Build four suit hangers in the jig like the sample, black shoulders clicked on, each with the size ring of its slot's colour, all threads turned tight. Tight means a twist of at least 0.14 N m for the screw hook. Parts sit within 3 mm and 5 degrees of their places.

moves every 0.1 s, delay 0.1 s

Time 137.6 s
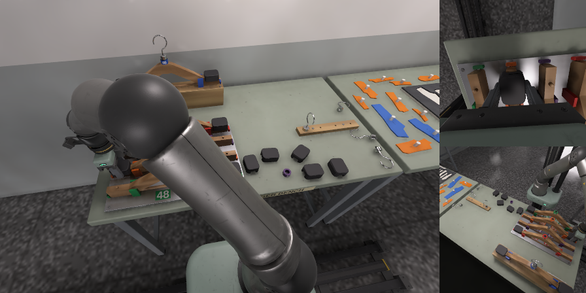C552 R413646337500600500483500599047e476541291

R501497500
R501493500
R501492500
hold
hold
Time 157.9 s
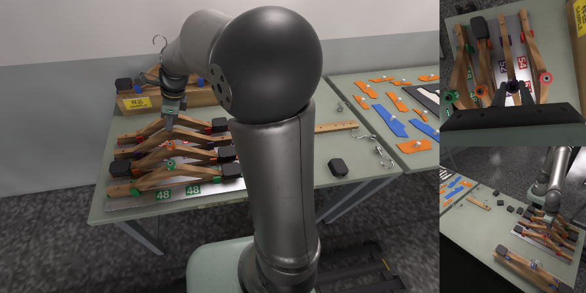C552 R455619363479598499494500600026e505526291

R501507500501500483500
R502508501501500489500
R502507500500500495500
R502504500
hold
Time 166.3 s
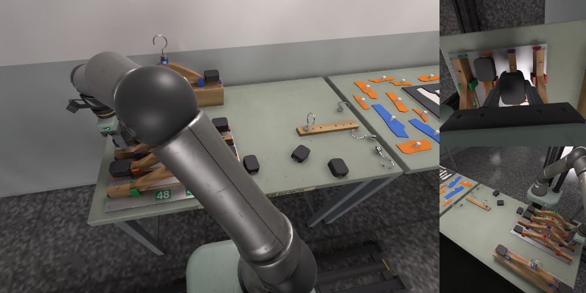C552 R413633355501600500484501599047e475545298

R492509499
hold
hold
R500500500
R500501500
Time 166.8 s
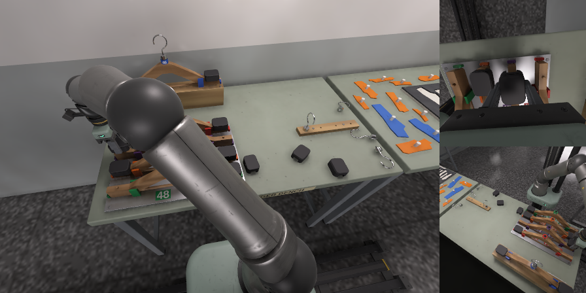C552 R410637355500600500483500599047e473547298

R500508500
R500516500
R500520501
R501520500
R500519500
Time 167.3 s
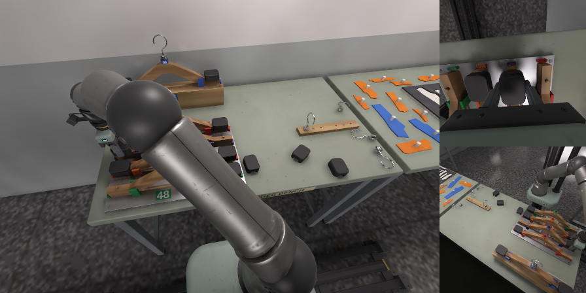C552 R410644355500600500483500599047e471550300

R500516500
R500513500500500500500
hold
hold
R500508500
R500502500
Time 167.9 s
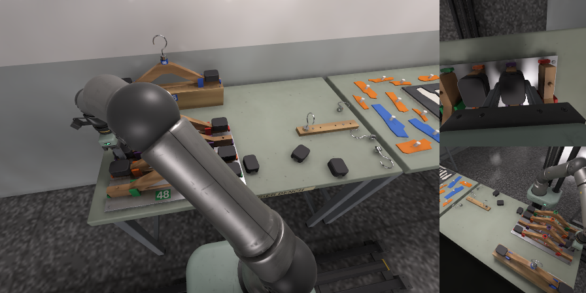C552 R410646355500600500483500599047e471550300

R500497500
R500492500
R500491500
hold
hold
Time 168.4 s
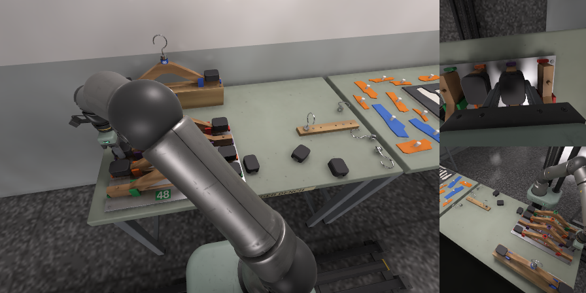C552 R410644355499600500483500599047e472549300

hold
R500504500
R500507500
R500505500
hold
R500500500
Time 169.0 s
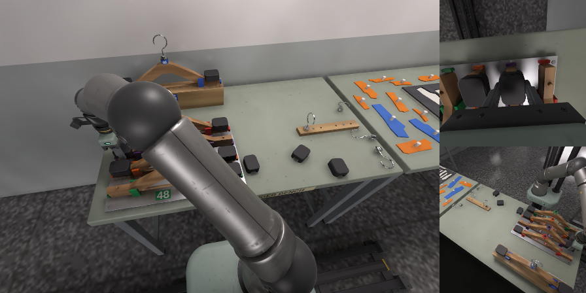C552 R410646355500600500483500599047e471550300

hold
R501500500500500500512
hold
hold
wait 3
R500489500
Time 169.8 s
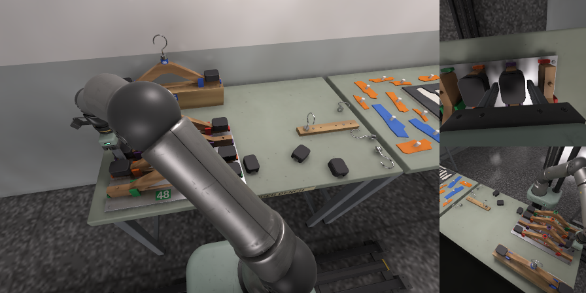C552 R410646355500600500483500599059e472550300

R501478500
R508469502500502501500
R517465505500505501509
R530463508500509501500e522478490
R539463510499512502500
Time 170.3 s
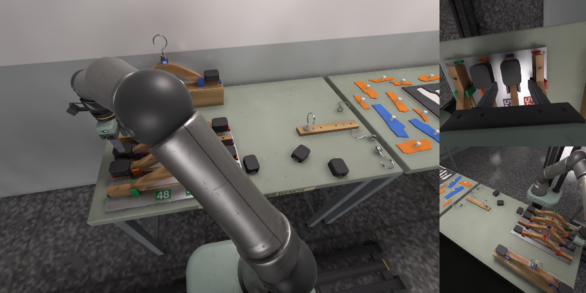C552 R418629357498600500491500600068e479541297

R545463512499514502500
R547463513499515502500
R548468510499514502500
R551474508499513502500
R554482506499513501500
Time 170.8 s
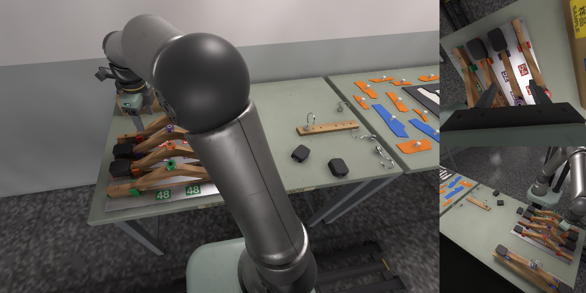C552 R444611363494600500517501599068e497529291

R555489504498513500500
R557496502499512500500
R559503499499512499500
R561508497499512499500
R561511497499512499500
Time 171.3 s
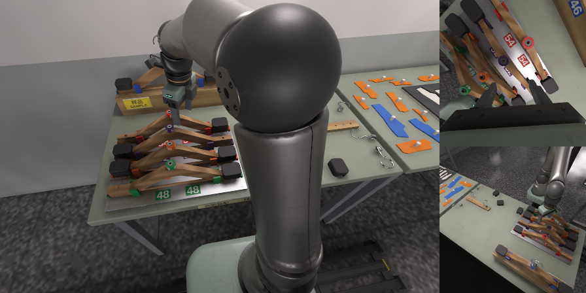C552 R476610363493600499540503592068e513523285

R562511496499511499500
R562512496499511498500
R562513496499512498500
R562513495500512499500
R561513494500512499500
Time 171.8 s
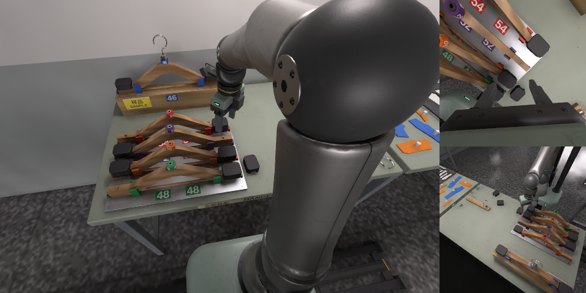C552 R510617361495600499559504580068e523520280

R561513494500513499500
R560515493499513498500
R561515492499513498500
R560515492500514499500e502502508
R560516491500515499500
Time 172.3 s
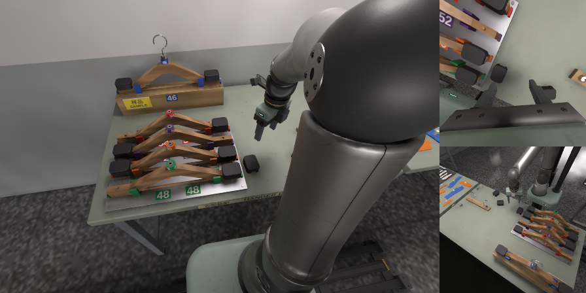C552 R543625357496600500578503563068e527520281

R560517490499515498500
R560517489499515498500
R560517488500515498500
R559518487500515499500
R559519488500516499500
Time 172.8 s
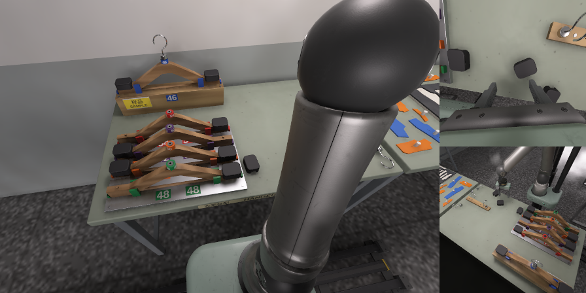C552 R576634351498600500592502538068e530524294

R558519487500516498500
R555518486500516498500
R549517487500515499500e519515528
R537513491500511499500e515513522
R525508494500507499500e511508513
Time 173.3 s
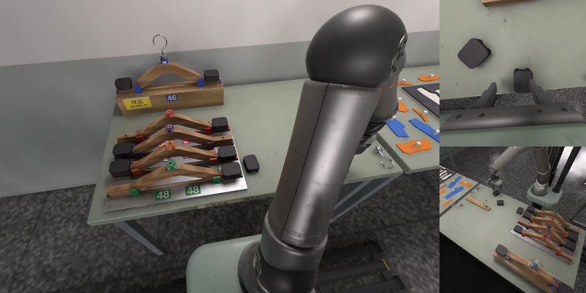C552 R603644344499600499599501511068e540531309

R513503497e506504506
hold
R499500500
hold
R500502500
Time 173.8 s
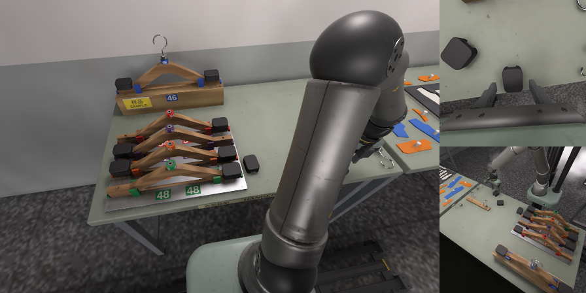C552 R607645343500600500600500509068e542532310

R500511499
R499520499
R499523499
R500521500
R500513500
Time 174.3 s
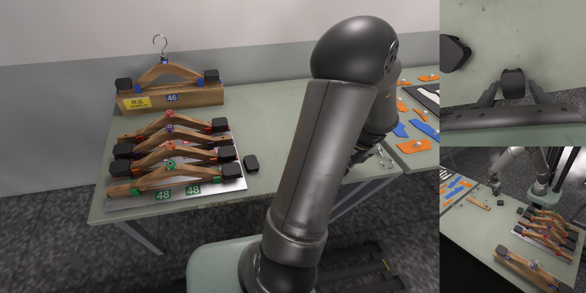C552 R607654343500600499600500509068e545536315

R500505500
hold
R500500500500501500460
R500500500500501500460
R500500500500500500460
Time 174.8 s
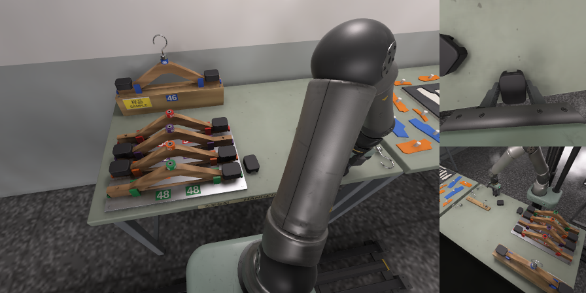C552 R607655343500600500600500508047e545536316

R500500500500500500490
R500500500500500500490
R500500500500500500490
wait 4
R499490500
R498479501500499500500
R491474504501495500500
R482474507501490500500
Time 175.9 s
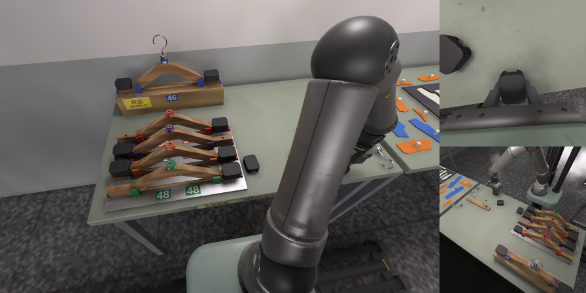C552 R606649343500600500600500509047e542533311

R470475511500483500500
R460477515500478500500
R452477518501474500500e480486472
R448477518501472500500
R445480518500472500500
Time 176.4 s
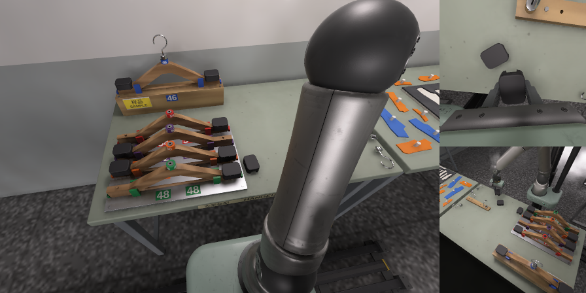C552 R586636351500600502589499547047e532525296

R445483517500472500500
R444486517500472500500
R442488516500472500500
R441492516500473500500
R442496515500474500500
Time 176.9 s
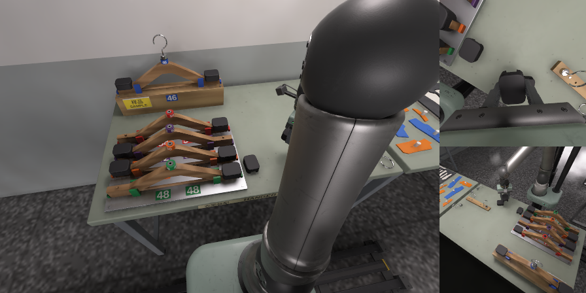C552 R554628360500600502552498585047e528522286

R442501514500475500500
R442506512499476500500
R442510512499478500500
R443514511500479500500
R446516510500480501500e479508515
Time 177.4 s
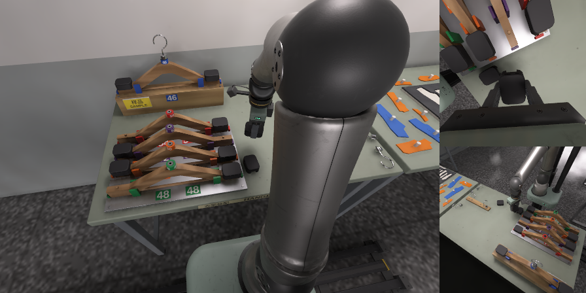C552 R522631367501600500509499600047e520524291

R451515509500482501500
R463511507500487500500
R477507504500492500500
R489503502500496501500
R496501501
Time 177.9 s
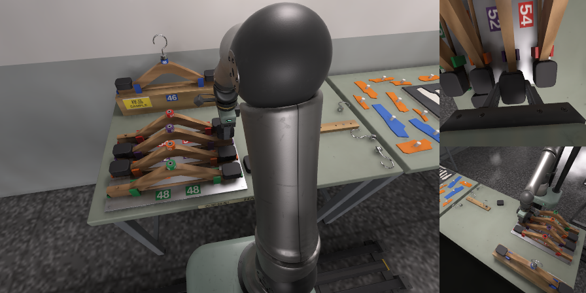C552 R502637370500600500483500599047e513527297

R500500500500500500500
hold
R500501500
R500508500
R500516500
R501520500
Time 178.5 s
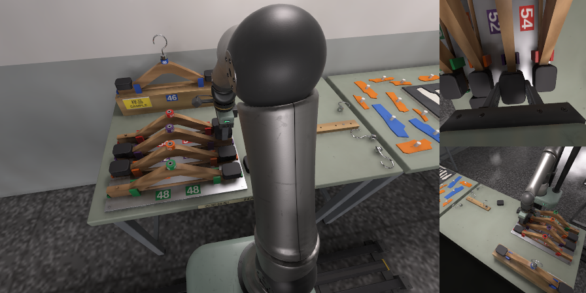C552 R502639371500600500483500599047e512528298

R501520500
R500519500
R500515500
R500513499
hold
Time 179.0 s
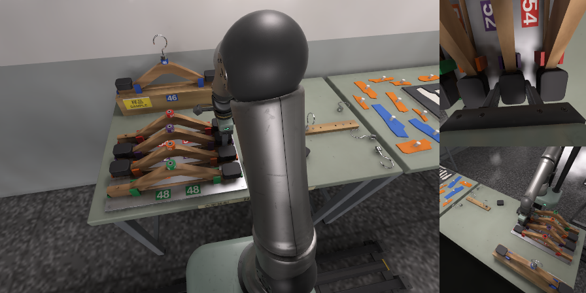C552 R502646371500600500483500599047e510530302

hold
R500508499
R500502499
R500497499
R500492499
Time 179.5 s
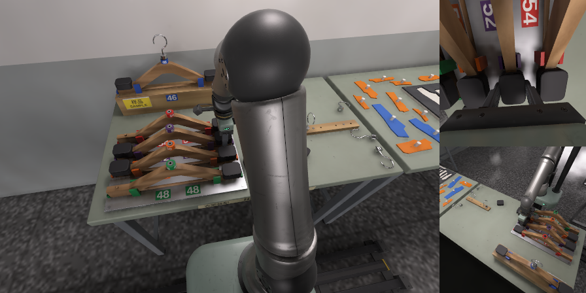C552 R502645370500600500483500599047e511529301

R500492500
hold
hold
R500502500
R500506500
R500505500
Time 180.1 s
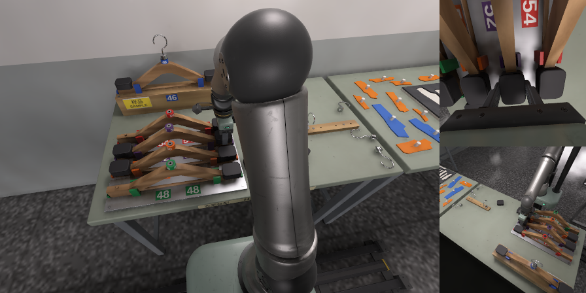C552 R502645371501600500483500599047e511529301

R500502500
hold
hold
R500500500500500500512
hold
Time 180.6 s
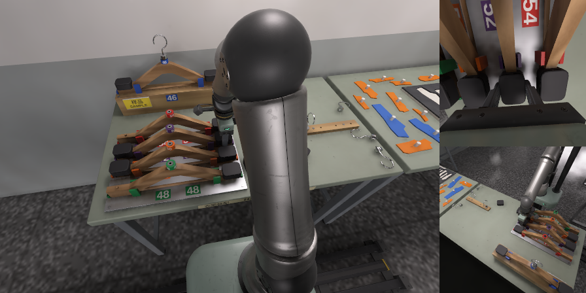C552 R502646371500600500483500599060e511529301

hold
hold
R500490500
R501479500500502500500
R503475499500507500500
R506477498500515500509
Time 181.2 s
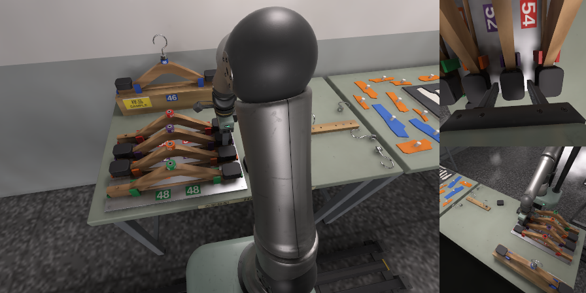C552 R502640371500600500486500599059e513527297

R511482498500524501500
R515488497499530501500
R517492497499533501500e500497493
R519493496499535500500
R523495495499535500500
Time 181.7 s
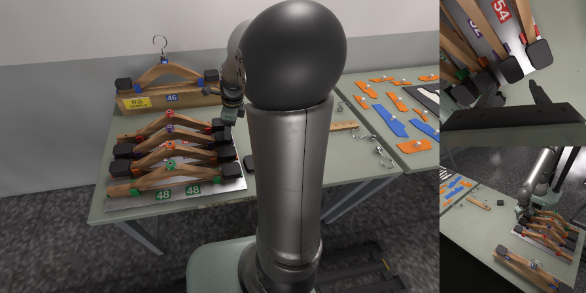C552 R510632369499600500536500593068e515525292

R527497494499535500500
R529498494500534500500
R532500493500534499500
R534501492499534499500
R535502492499534499500
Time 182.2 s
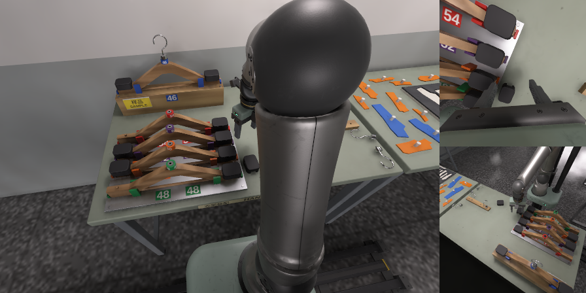C552 R525631366499600500586501551068e518523290

R537504493500535499500
R540506493500535499500
R543509493500535500500
R545511493500535500500e499505515
R548514494500535499500
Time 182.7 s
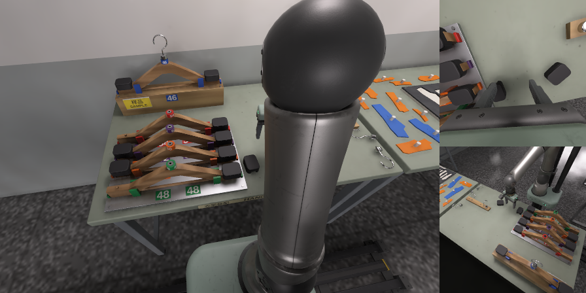C552 R547634362499600500599501486068e520524293

R550517495500534499500
R550518495500531500500
R544517496500527500500
R532513497500520499500
R521508498500513499500
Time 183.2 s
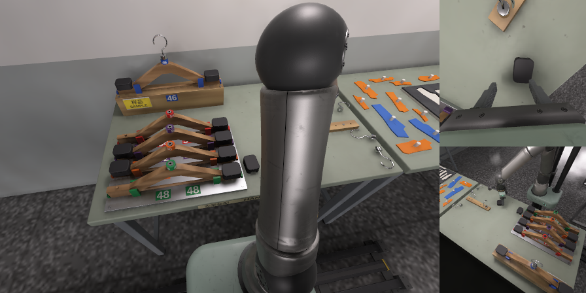C552 R572643359500600500575500434068e523531308

R510504499500506500500
R504501500
R500500500500500500500
hold
R499502500
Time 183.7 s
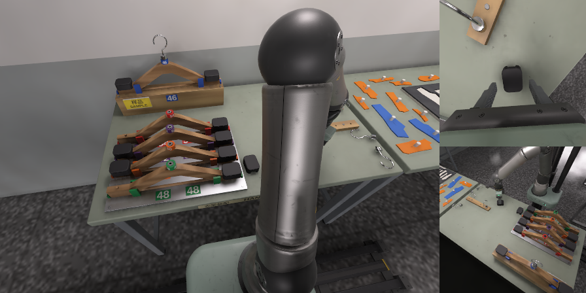C552 R577645358500600500569500428068e524532310

R500510500
R500520500
R500524500
R499522500
R500513500
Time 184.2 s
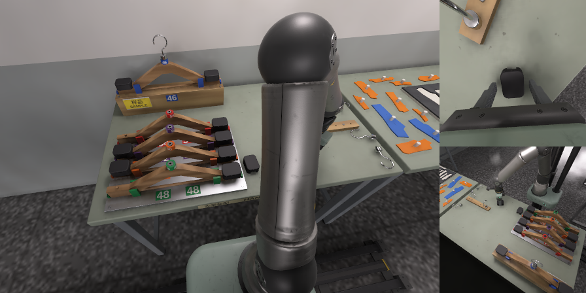C552 R576653358500600499569500428068e525535316

hold
hold
R500500500500500500460
R500500500500500500460
R500500500500500500460
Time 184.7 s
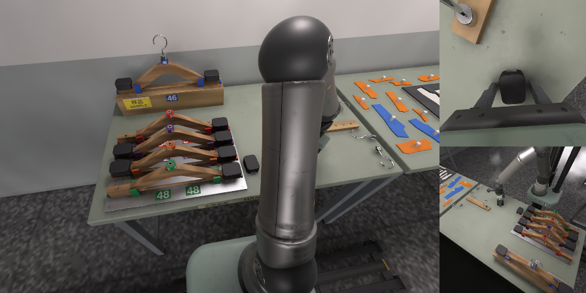C552 R576655359500600500569500428048e525536316

R500500500500500500490
R500500500500500500490
R500500500500500500490
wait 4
R500490500
R498479500500499500500e493493488
R490474500500496501500
R480474501498492501500
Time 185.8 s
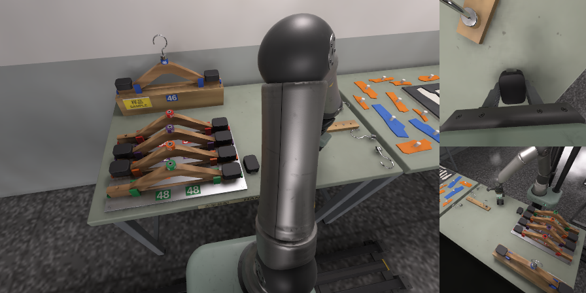C552 R576649358500600500570500429047e523533311

R468474501497487502500
R457476502497483504500
R449475502497479505500
R446474502497477506500
R444473501498477506500
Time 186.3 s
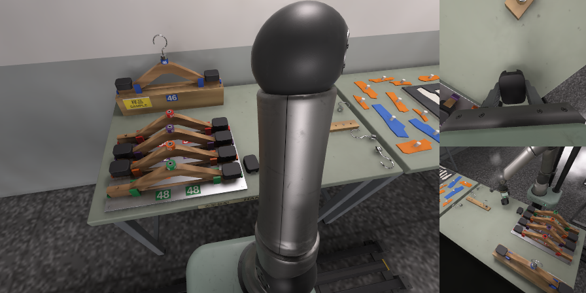C552 R554635359495600494589502454047e519526296

R444474500498477506500
R444476497499476506500
R444477496500475506500
R444478494501474506500
R443480492501473506500
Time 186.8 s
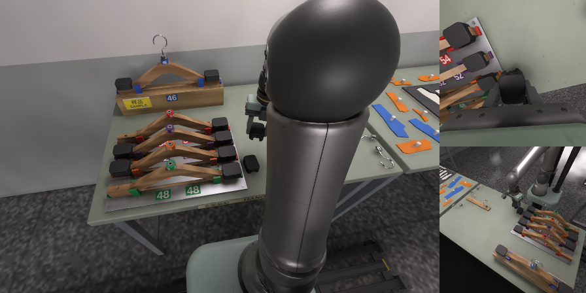C552 R523622358488599489599512498047e521522284

R443481489502473506500
R444482487503472505500
R444484485504471505500
R443486484504470504500
R444486482504470504500
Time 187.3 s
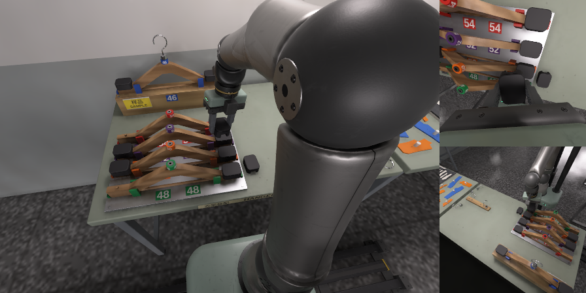C552 R492612351486598487584519550047e521520277

R444488482504471504500
R446492482504472504500
R447496482504473503500
R450501481504475502500e482503500
R452506481504477501500
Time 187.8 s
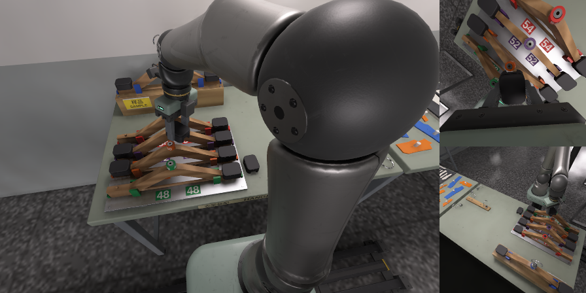C552 R462607341488598487545517588047e515521277

R453511481504478501500
R456515481505480500500
R457520480505482499500
R458524479505483499500
R461529479505485499500
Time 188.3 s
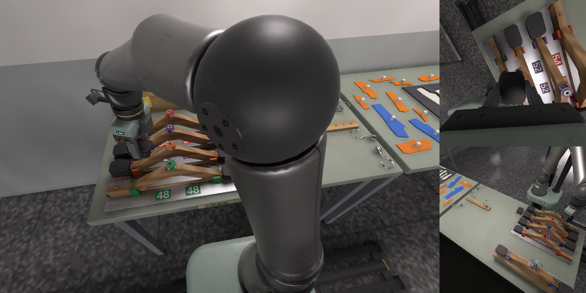C552 R437616330493599492508509599047e502524278

R463532479504487498500
R467534480504488497500
R471534482504490497500
R479527486503494498500
R486519491502496499500e483509496
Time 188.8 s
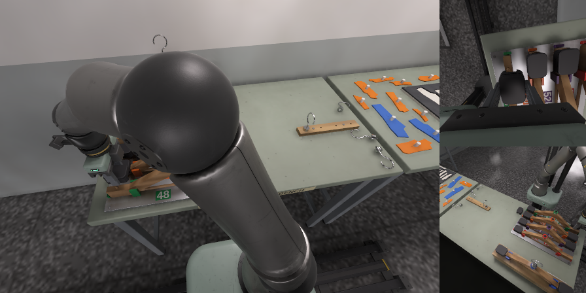C552 R419633320499600499486501599047e486531279

R494509495
hold
hold
hold
R500508500
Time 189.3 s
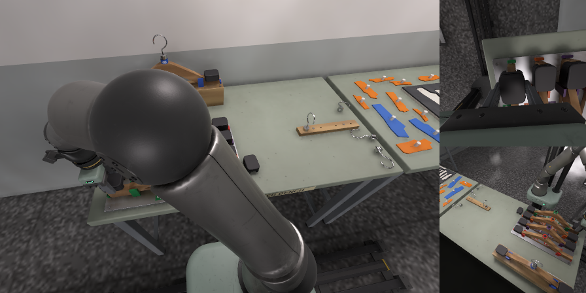C552 R417637318499600500483500599047e484532278

R500517500
R500521500
R501520500
R500518500
R500516499
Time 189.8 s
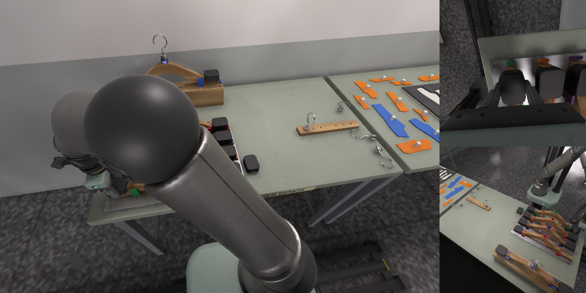C552 R417646318500600500483500599048e480535280

R500514499500500500500
hold
hold
R500508499
R500502499
R500497499
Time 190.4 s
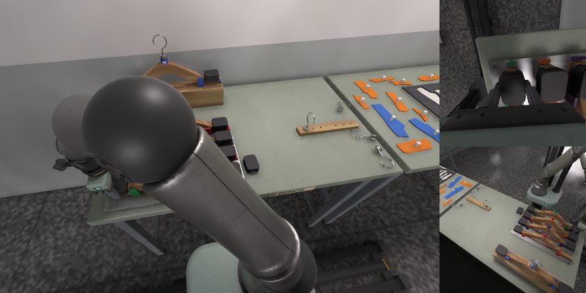C552 R417646318499600500483500599047e480535280

R500492499
R500492500
R501496500
hold
hold
R500503500
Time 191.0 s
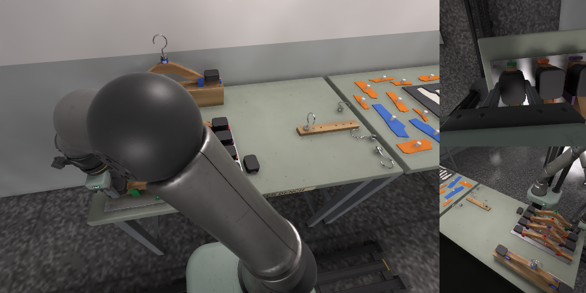C552 R417644318498600500483500599047e482534280

R500507500
R500506500
hold
hold
R500500500500500500512
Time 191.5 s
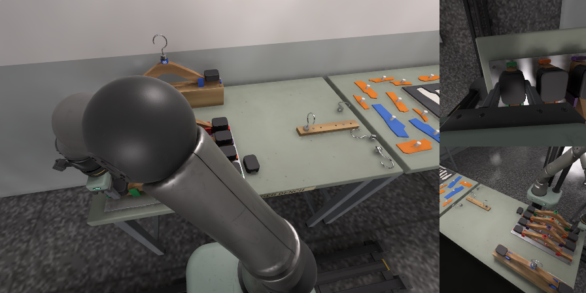C552 R417646318500600500483500599047e480535280

hold
hold
hold
hold
hold
R500490500
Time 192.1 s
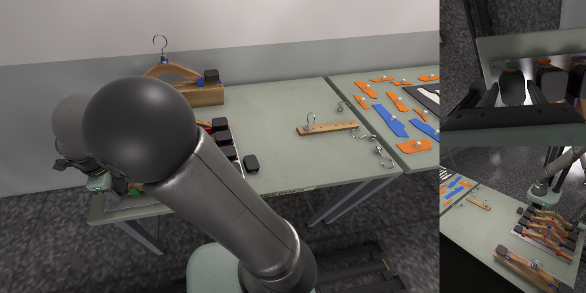C552 R417646318500600500483500599059e480535280

R500479500
R501474501500502500500
R503475503500505500500
R511477510500508501500
R519478518500512501500
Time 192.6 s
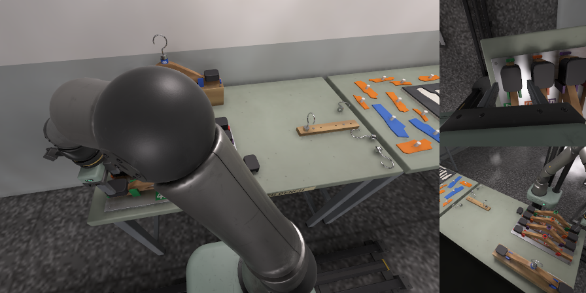C552 R419633320499600500490500599059e487531278

R528475527499516501500
R534471532499518501500
R537468535499519501500
R537467535499520501500
R537468535500520501500e517493499
